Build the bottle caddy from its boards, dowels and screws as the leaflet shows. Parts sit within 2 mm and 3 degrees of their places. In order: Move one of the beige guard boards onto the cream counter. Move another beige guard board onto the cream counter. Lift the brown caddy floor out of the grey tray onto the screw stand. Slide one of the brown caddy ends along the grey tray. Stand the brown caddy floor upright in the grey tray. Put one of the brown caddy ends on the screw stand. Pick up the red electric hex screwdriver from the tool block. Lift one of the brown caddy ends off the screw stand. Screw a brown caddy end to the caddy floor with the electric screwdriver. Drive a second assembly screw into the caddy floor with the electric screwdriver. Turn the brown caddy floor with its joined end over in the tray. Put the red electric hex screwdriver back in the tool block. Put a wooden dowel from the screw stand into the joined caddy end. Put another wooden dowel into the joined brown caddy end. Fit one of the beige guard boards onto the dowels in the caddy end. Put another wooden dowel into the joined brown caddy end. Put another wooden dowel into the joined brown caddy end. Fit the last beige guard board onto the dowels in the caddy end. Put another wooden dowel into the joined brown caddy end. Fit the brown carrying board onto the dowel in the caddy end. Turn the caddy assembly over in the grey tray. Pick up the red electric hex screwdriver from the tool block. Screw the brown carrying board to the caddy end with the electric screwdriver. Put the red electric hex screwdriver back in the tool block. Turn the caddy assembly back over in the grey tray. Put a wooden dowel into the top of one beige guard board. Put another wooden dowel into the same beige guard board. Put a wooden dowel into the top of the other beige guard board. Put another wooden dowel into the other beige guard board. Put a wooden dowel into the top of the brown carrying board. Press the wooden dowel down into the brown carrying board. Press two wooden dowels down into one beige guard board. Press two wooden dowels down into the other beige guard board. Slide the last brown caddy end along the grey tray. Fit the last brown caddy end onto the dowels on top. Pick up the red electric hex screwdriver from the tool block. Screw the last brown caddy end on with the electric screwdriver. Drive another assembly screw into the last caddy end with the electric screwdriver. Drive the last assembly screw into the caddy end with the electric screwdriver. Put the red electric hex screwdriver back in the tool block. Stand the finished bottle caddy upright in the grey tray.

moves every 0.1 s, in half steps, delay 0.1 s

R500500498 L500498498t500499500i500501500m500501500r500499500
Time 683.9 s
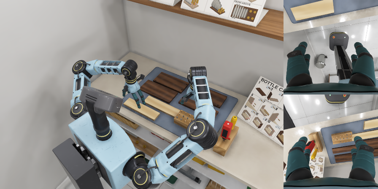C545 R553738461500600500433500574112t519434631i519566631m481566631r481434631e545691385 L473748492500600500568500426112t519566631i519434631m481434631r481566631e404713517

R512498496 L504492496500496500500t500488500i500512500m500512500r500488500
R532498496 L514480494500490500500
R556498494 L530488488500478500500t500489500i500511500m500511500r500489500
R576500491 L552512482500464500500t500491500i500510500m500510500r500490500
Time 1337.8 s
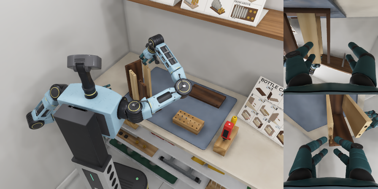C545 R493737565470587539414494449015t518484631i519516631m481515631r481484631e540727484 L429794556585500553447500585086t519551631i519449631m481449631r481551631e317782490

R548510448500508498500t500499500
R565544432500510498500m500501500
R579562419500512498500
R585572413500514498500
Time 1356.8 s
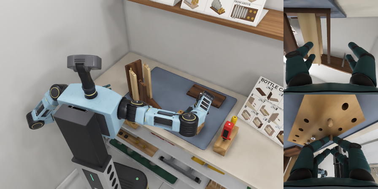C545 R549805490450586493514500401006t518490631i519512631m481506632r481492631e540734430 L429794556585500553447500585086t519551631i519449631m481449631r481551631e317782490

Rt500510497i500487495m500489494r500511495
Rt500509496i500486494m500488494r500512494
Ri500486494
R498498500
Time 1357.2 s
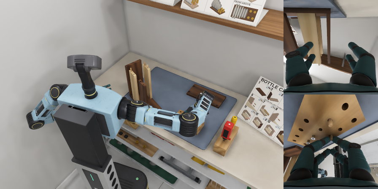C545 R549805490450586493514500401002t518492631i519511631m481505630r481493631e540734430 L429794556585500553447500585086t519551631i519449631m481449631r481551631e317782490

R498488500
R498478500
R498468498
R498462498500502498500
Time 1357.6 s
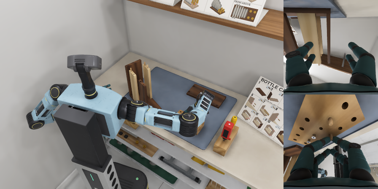C545 R549803490450587493514500401002t518492630i519511631m481505630r481493630e540734430 L429794556585500553447500585086t519551631i519449631m481449631r481551631e317782490

R498448500500506498500
R498434500500512498500e490492480
R496414498500516498500e488494476
R496398498500520498500e486488476
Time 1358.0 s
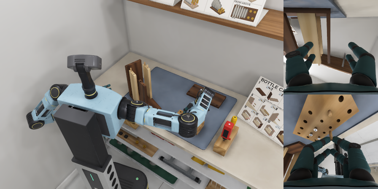C545 R549795490451587495510500401002t518493630i519511631m481505630r481493630e539732428 L429794556585500553447500585086t519551631i519449631m481449631r481551631e317782490

R496378498500524498500e486488476
R496364498500528498500
R496352498498530496500
R496350496498532496500
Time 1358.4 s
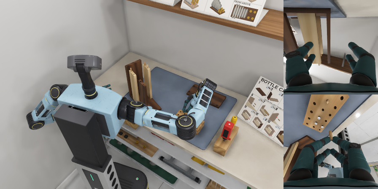C545 R549776490453588502497500400002t518493630i519511631m481505630r481493630e536730423 L429794556585500553447500585086t519551631i519449631m481449631r481551631e317782489

R496354496498530498500
R496360498498530498500e502474512
R480372512500530498500e500460512
R454386532500534498500e504466518
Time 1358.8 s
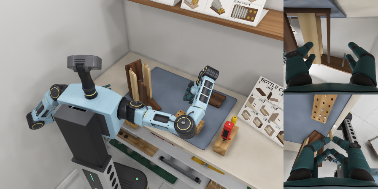C545 R549751490456590509479500402002t518493630i519511631m481505630r481493630e536729423 L429794556585500553447500585086t519551631i519449631m481449631r481551631e317782489

R422416557500534498500
R397454575500534500500
R383482587502532502500
R377496593504532504500
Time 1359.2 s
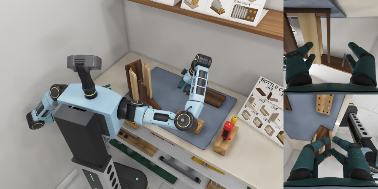C545 R539736498462591517460500408002t518493630i519511631m481505630r481493630e538725427 L429794556585500553447500585086t519551631i519449631m481449631r481551631e317782490

R377500593504532506500e547588610
R377498595506532508500e543592640 Le500502498
R377496597506532508500e529562646
R373496597504530506500e513528640
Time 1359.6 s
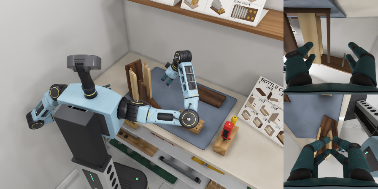C545 R521736511464590524445501416002t518493630i519511631m481505630r481493630e544737443 L429794556585500553447500585086t519551631i519449631m481449631r481551631e317782490

R371496595504530504500e503500626
R369498593506530504500e493492622
R373498591506532504500e481484626
R377498587506530506500e471484626
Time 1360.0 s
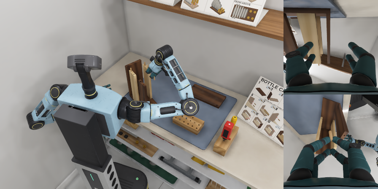C545 R498735530468589533429501429002t518493630i519511631m481505630r481493630e545739466 L429794556585500553447500585086t519551631i519449631m481449631r481551631e317782489

R387498581504528506500e461480616
R397500575504524504500
R414506561504520504500
R430514547504516502500
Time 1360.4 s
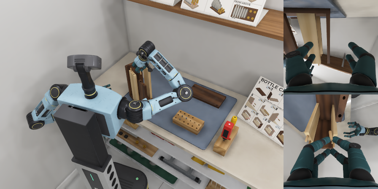C545 R479735544473588539418500442002t518493630i519511631m481505630r481493630e539736487 L429794556585500553447500585086t519551631i519449631m481449631r481551631e317782489

R454522530504512502500
R476528514
R490522504
R498514500
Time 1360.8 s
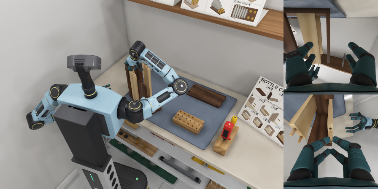C545 R469738551475587542414501449002t518493630i519511631m481505630r481493630e535735494 L429794556585500553447500585086t519551631i519449631m481449631r481551631e317782489

hold
hold
hold
hold
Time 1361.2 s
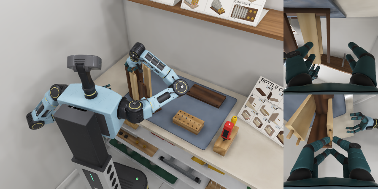C545 R469740551475587543414501449002t518493630i519511631m481505630r481493630e535736494 L429794556585500553447500585086t519551631i519449631m481449631r481551631e317782489

hold
R500498496
R502500496
hold
R500500496t500507497i500485493
hold
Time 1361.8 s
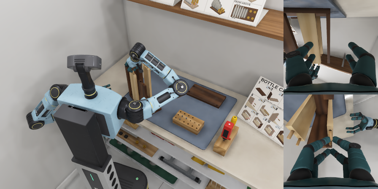C545 R470740551475587543414500449002t518493630i519511631m481505630r481493630e536736494 L429794556585500553447500585086t519551631i519449631m481449631r481551631e317782489

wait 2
R504500500498500510500
R506500502496500520500
R508504502496500522500
R508506500496500520500
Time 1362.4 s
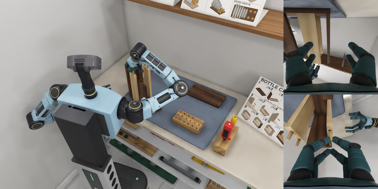C545 R470740551471586542414496449002t518492630i519510631m481505630r481493630e536738493 L429794556585500553447500585086t519551631i519449631m481449631r481551631e317782489

R504510500
R500512500
hold
hold
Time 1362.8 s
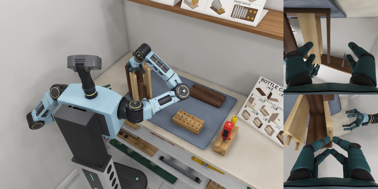C545 R471742552463584540415487449002t518492630i519511631m481505630r481493630e538741490 L429794556585500553447500585086t519551631i519449631m481449631r481551631e317782489

hold
R500500498
hold
hold
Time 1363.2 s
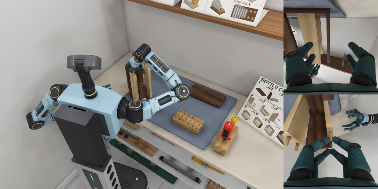C545 R470742552463584540415487449002t518492630i519510631m481505630r481493630e538741490 L429794556585500553447500585086t519551631i519449631m481449631r481551631e317782489

hold
hold
hold
hold
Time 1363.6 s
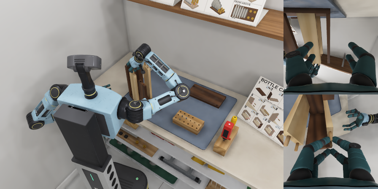C545 R470742552464584540415487449002t518492630i519510631m481505630r481493630e538741490 L429794556585500553447500585086t519551631i519449631m481449631r481551631e317782489

Rm500490495r500510495
Ri500486494
Rt500503499i500493498m500496498r500504498
Rt500499500i500501500m500502500r500498500
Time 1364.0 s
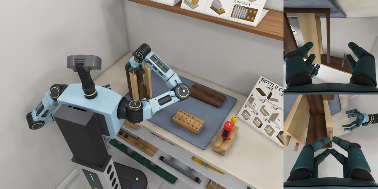C545 R470742552464584540415487449002t518492630i519510631m481505630r481493630e538741490 L429794556585500553447500585086t519551631i519449631m481449631r481551631e317782489

Rt500498500i500502500m500504500r500496500
Rt500496500i500504500m500506500r500494500
Rt500494500i500506500m500509500r500493500
Rm500508500
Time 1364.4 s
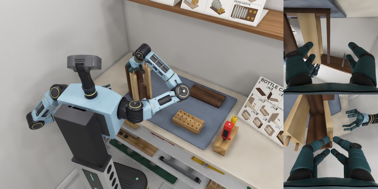C545 R470742552464584540415487449007t518490631i519513631m481508631r481490631e538741490 L429794556585500553447500585086t519551631i519449631m481449631r481551631e317782489

Ri500501500
hold
hold
hold
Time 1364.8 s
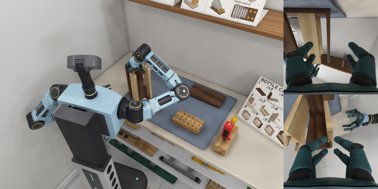C545 R470742552464584540415487449015t518485631i519516631m481516631r481484631e538741490 L429794556585500553447500585086t519551631i519449631m481449631r481551631e317782489

R500496498
R500492496
R500486496
R500480496
R500482496
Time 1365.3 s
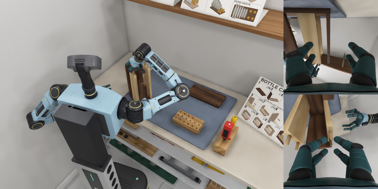C545 R471741552464584540415487449015t518485631i519516631m481516631r481484631e538740490 L429794556585500553447500585086t519551631i519449631m481449631r481551631e317782489

R500488498
hold
R498498498
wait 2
R500480498
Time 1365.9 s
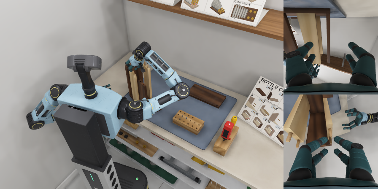C545 R471739552464584540415487449015t518485631i519516631m481516631r481484631e537739491 L429794556585500553447500585086t519551631i519449631m481449631r481551631e317782489

R502460496
R506442490
R510436484t500498500i500501500m500501500r500499500
R514440480
